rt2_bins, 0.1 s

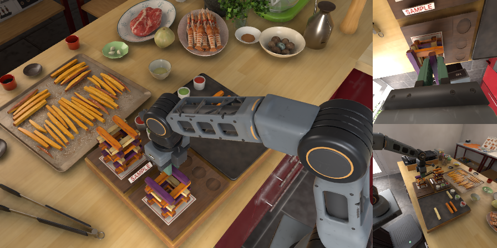R 473 -7 182, 1 0 -100, -25 -97 -1, 14. Camera 196 384 930, 31 -54 -78, -87 -49 -1

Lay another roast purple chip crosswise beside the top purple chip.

0 128 128 124 128 128 128 221
